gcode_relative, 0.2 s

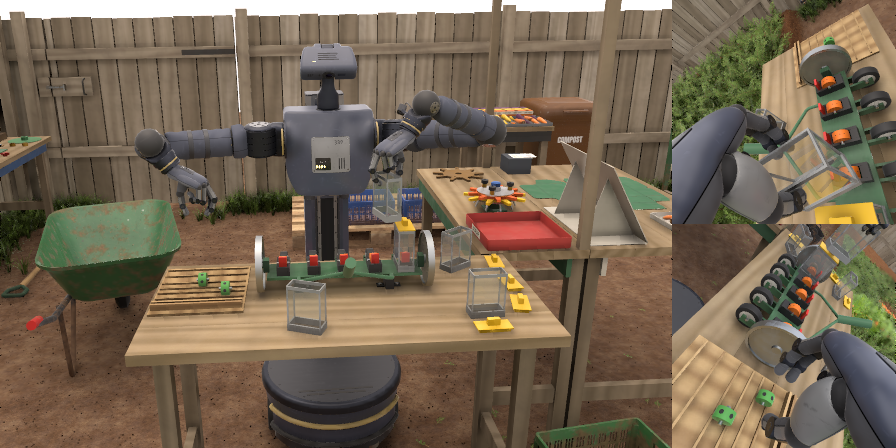R 422 -399 225, 0 0 -100, 3 100 0, 42, tips 15 18 124, 24 75 125, 6 75 125, -10 40 66, -21 39 60. L 478 119 309, 0 1 -100, -28 96 1, 38, tips 15 -20 124, 24 -73 125, 7 -73 125, -10 -42 56, -22 -42 51. Base. Camera 2091 -179 750, -94 9 -33, 10 99 -1

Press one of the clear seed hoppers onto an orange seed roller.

T1 G91 G1 X0.0 Y0.0 Z0.0 A0.0 B0.0 C0.0 S41.5
T2 G91 G1 X-4.5 Y-18.4 Z-29.9 A0.1 B0.0 C-8.0 S23.5
T2 M100 (thumb) 1.2 -0.6 -0.1
